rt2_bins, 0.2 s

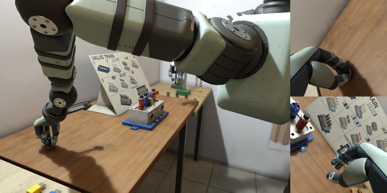R 520 -206 156, 0 0 -100, 87 50 0, 15, tips 12 26 105, 20 53 105, 6 53 105, -9 34 55. L 500 409 20, 0 0 -100, -95 -30 0, 10, tips 13 -29 104, 20 -52 105, 5 -51 105, -8 -34 52. Base. Camera -137 584 350, 72 -64 -27, -66 -75 3

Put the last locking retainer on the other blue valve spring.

0 128 128 128 128 128 128 207 128 128 128 128 128 128 128 128 128 128 128 128 128 128 129 128 128 128 255 128 127 128 128 129 127 128 129 127 128 128 128 128 128 128
